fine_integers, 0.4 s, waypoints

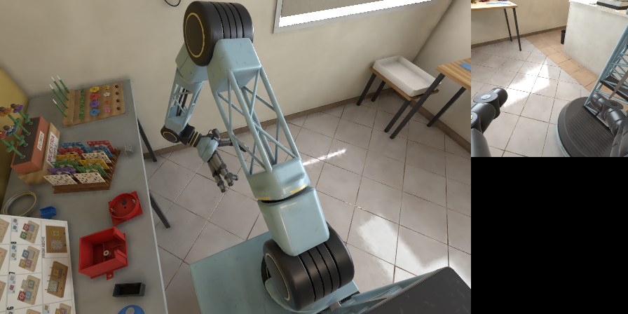R 505 -41 174, -57 -71 -41, -78 63 1, 122, tips 0 -74 176, 30 121 160, 0 71 178, -30 125 157. Base. Camera 9 175 919, 56 -23 -80, -38 -93 0
50499,-4092,17443,8825,-18386,5632,12195,0,-7389,17578,3034,12100,16029,0,7136,17809,-3034,12474,15695,0,0,0

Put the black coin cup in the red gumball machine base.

50517,-3937,17421,8830,-18382,5649,12205,0,-7369,17578,3034,12469,15670,0,7127,17818,-3034,12484,15723,34,-2,1654
